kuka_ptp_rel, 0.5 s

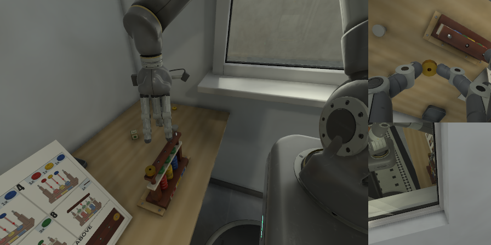R joints 72 36 65 118 -59 62 -117, 494 -151 200, 0 0 -100, -45 89 0, 21, tips 0 -24 176, 30 94 176, 0 21 177, -30 104 173. Torso joints 721. Base. Camera 216 230 511, 36 -72 -59, -91 -42 -5

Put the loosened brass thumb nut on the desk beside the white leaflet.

PTP_REL {A1 -15.81, A2 10.38, A3 -11.88, A4 -17.25, A5 -3.11, A6 3.34, A7 20.00}
GRIP(6.6)
